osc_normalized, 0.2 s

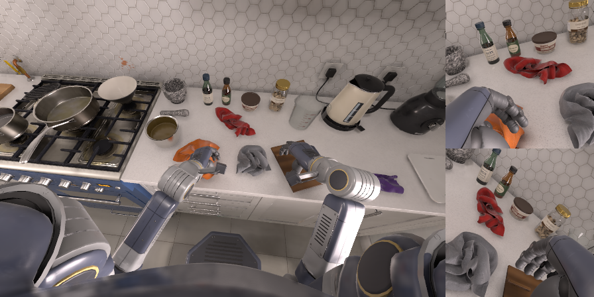R 390 -182 585, 15 11 -98, 96 21 17, 60, tips 15 10 125, 21 84 125, 4 85 125, -12 85 122, -27 87 109. L 384 58 540, 17 -38 -91, -98 -18 -10, 35, tips 15 -22 124, 23 -71 125, 6 -72 125, -10 -40 66, -22 -39 60. Base. Head 6 57. Camera 101 7 1095, 54 5 -84, 10 -100 0

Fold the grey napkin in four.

[0.000, 0.000, 0.000, 0.000, 0.000, 0.000, -0.25, 0.000, 0.000, 0.000, 0.000, 0.000, 0.000, 0.000, 0.000, 0.000, 0.000, 0.000, 0.000, 0.000, 0.000, 0.000, 0.011, -0.123, -0.066, -0.147, 0.038, 0.120, 0.40, 0.000, -0.007, 0.000, 0.000, 0.006, 0.000, 0.000, 0.008, 0.000, 0.000, 0.000, 0.000, 0.000, 0.000, 0.000, 0.000, 0.000, 0.000, 0.000, 0.000]
